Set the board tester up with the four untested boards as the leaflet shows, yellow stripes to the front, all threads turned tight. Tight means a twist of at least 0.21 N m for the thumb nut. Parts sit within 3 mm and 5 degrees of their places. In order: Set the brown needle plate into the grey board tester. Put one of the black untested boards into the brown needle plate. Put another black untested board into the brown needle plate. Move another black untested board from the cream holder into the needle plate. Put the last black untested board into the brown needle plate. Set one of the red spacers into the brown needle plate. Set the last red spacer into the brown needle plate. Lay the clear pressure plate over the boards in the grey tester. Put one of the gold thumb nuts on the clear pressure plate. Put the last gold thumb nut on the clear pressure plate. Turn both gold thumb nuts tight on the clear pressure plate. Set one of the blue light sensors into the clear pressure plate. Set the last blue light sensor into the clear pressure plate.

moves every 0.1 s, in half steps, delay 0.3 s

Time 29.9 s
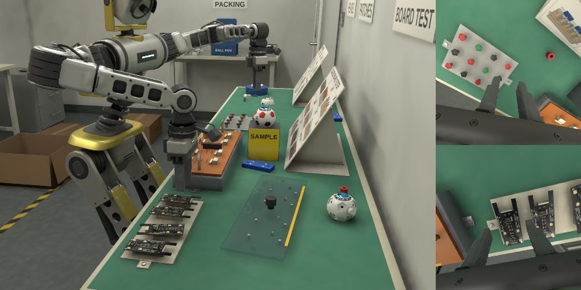C520 R478606481500600500481500402055e410531468 L538579646500600499518499402028e495532703

hold
R490516502 L500500500
R482536504
R486542504
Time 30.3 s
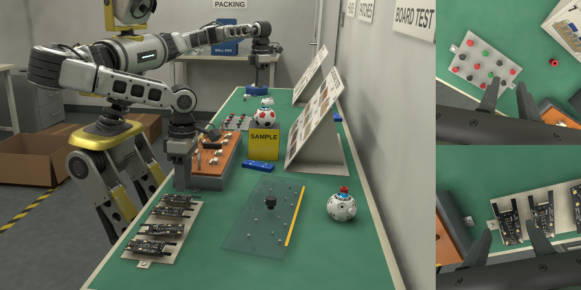C520 R478606481500600500481500402055e410531468 L540578650499600500520500402028e494532704

R496538502
R498532500e500516498
R498522500e498520498
R500510500e502506500
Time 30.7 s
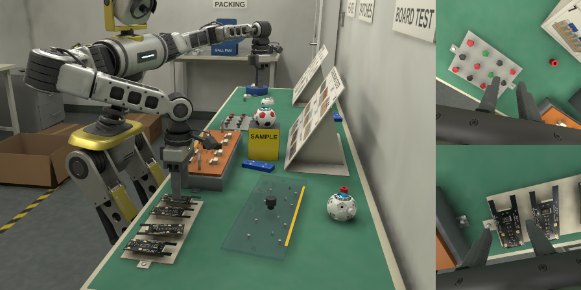C520 R475612481500600500480500402055e409533468 L540578650500600500520500402028e494532704

Le498494500
hold
R500500500500500500480
hold
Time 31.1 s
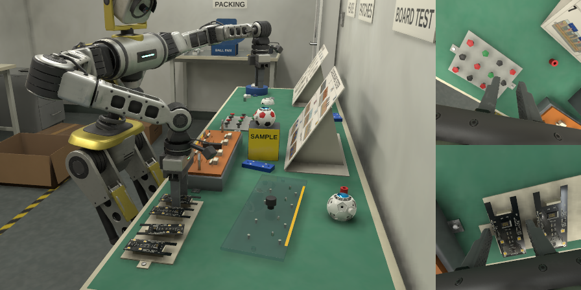C520 R475617481500600500480500402055e409536468 L540578650500600500520500402028e494532704

hold
hold
R500500500500500500493
R500500500500500500504
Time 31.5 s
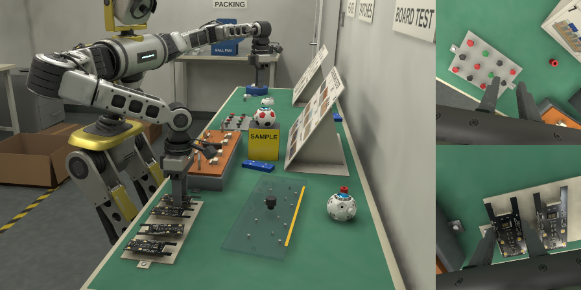C520 R475617481500600500481500402042e410536468 L540578650500600500520500402028e494531704

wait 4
R502478508
R504456516
R507442528
R511434540
R517422558
R520414575
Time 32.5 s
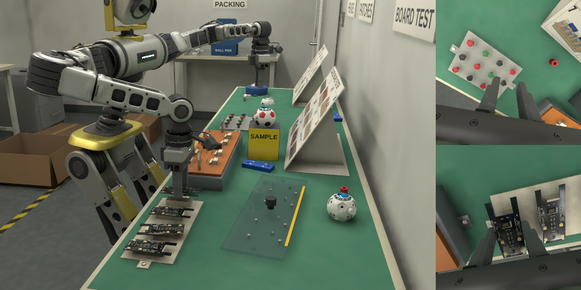C520 R476610484500600500480500402042e409535468 L540578650499600500520500402028e494531704

R522412585
R522416587
R520432583e552454517
R522452583e555456521
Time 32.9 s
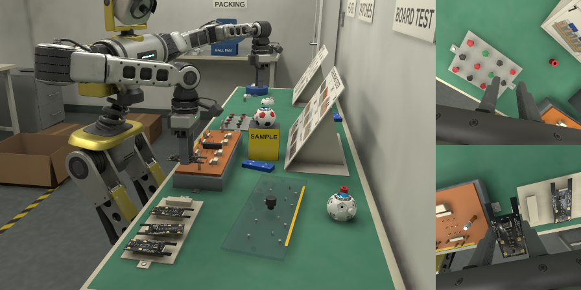C520 R479593498500600499481499402042e413529469 L540578650499600500520500402028e494531704

R526470595e571464530
R529484611e585468540
R531494619e593470552
R533500619e592476560
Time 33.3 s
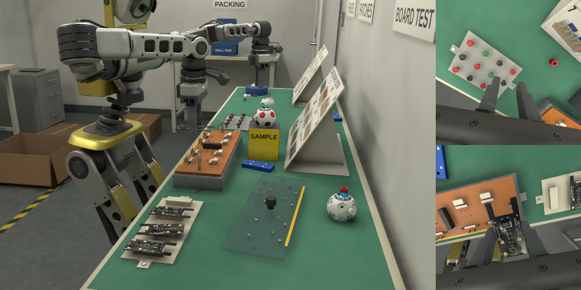C520 R484579517500600499480499402042e425520473 L540578650500600500520500402028e494531704

R529508609502502498500e584486562
R525516599e574494562
R526534597e574504568
R527550601e576514578
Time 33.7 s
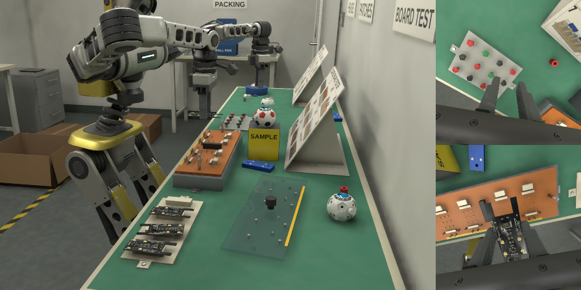C520 R491578543500600499480499402042e445513485 L540578650499600500520500402028e494531704

R527562601
R526568595
R522564579
R519554558
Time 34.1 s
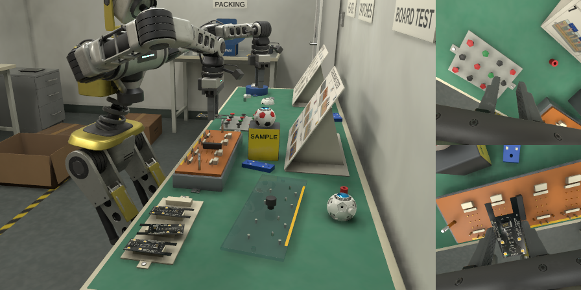C520 R497588568500600500480500402042e466515506 L540578650499600500520500402028e494531704

R513544538
R507534526
R504518514
R502506502
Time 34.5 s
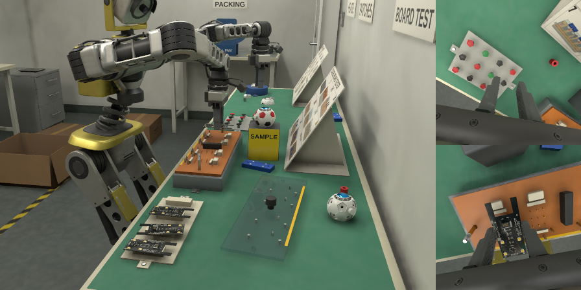C520 R500600581500600500480500402042e474521517 L540578650500600500520500402028e494531704

hold
hold
hold
R500504500
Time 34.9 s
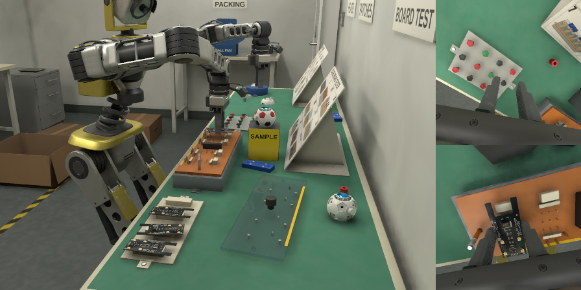C520 R501603584500600500480500402042e476525521 L540578650500600500520500402028e494531704

R500508498
R500510498
R500510500500498500500
R500510500
R500510500
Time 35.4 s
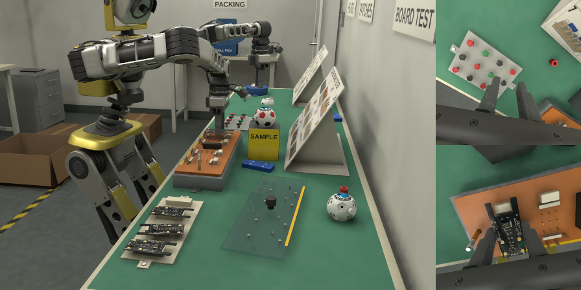C520 R501604584500600500480500402042e476525520 L540578650500600500520500402028e494531704

R502508500
R502508500
R500506500
hold
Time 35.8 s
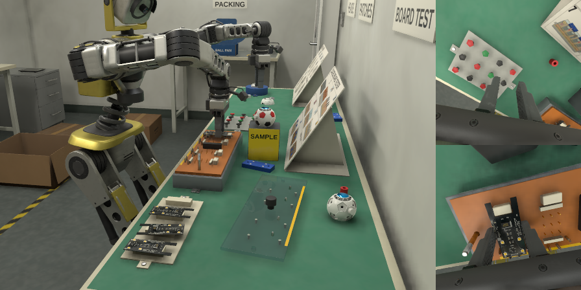C520 R501606583500600500481500402042e476526520 L540578650499600500520500402028e494531704

hold
R500502500500500500510
R500502500500500500509
hold
hold
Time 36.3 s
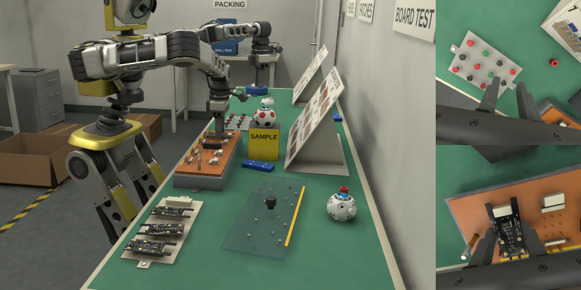C520 R501607584500600500480500402042e477527521 L540578650500600500520500402028e494531704

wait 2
R498480500500502500500
R498458494500504500500
R495448480500516500500e485462480
R489448460500532500503
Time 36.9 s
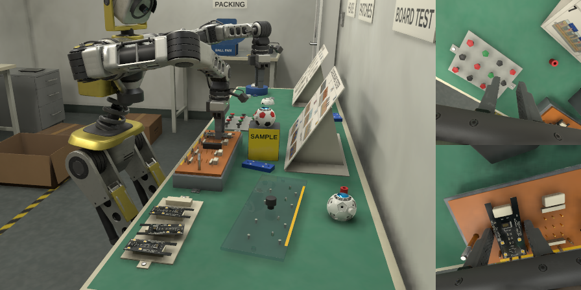C520 R501607584500600500480500402051e476526520 L540578650499600500520500402028e494531704

R482460436500550500500
R476472413500566502500
R475480401500576502500
R473484395500582500500e434472424
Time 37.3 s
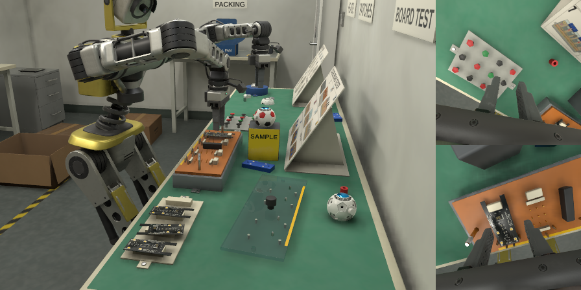C520 R499596577501600500463500407054e471518512 L540578650499600500520500402028e494531704

R471488395498584500500e426474426
R469490395498582500500e422486430
R471494393500582500503e418494434
R471498393500582502500e416498440
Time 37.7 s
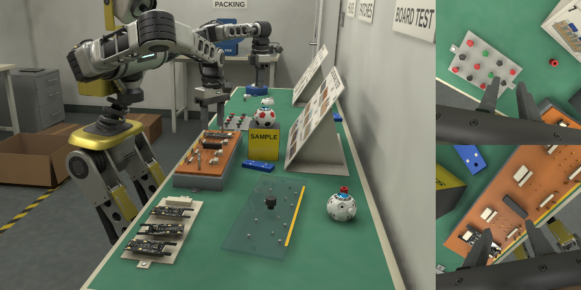C520 R494592558500600500422501437054e461514498 L540578650499600500520500402028e493531704

R471500393500582502500e415504448
R471500393498584500500
R471500393498584500500e411530454
R471502393500582502500e413540460
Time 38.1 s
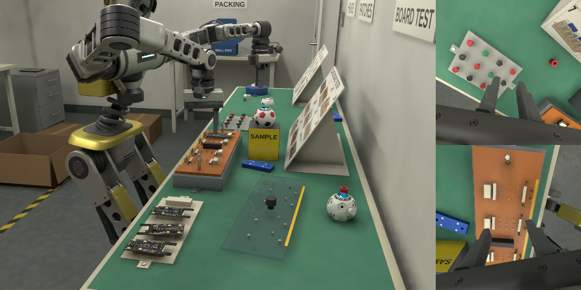C520 R488591534500600500400500496057e442512483 L540578650500600500520500402028e494531704

R471506393498582502500e419548468
R471512395498582500500e423548476
R473518395498582500500e432542484
R473524395498582500500e436544488
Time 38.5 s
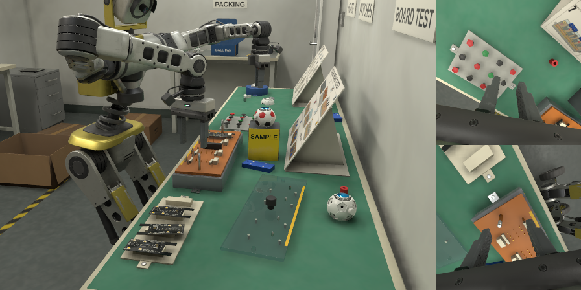C520 R482591510500600501418500557057e422518473 L540578650499600500520500402028e493531704

R473528397498582500500
R473530401500578500500
R476532417500566500500
R482534436498552500500
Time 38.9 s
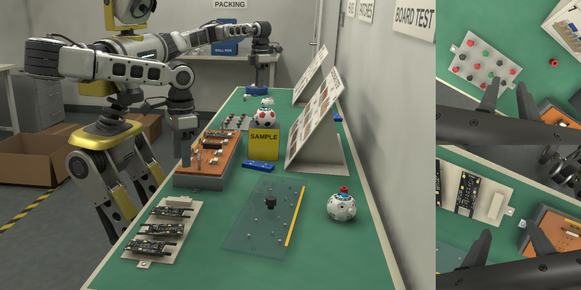C520 R475595487500600500468500595057e406528469 L540578650500600500520500402028e493531704

R491532462498532500500
R496528482500514500500
R498516494500504500500
hold
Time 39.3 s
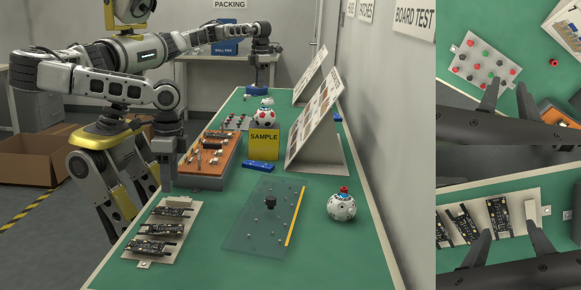C520 R470602468500600500519500598057e399533468 L540578650500600500520500402028e493531704

R502500500498500500500
hold
hold
R506528498500492500500
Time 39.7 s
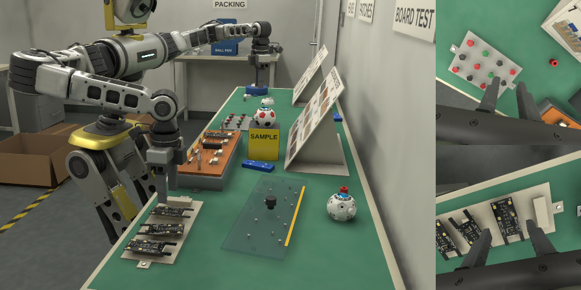C520 R469606466500600500525500597057e399534468 L540578650499600500520500402028e493531704

R512554494500486500500
R508554494500490500500
R502538498500496500500
R500518500
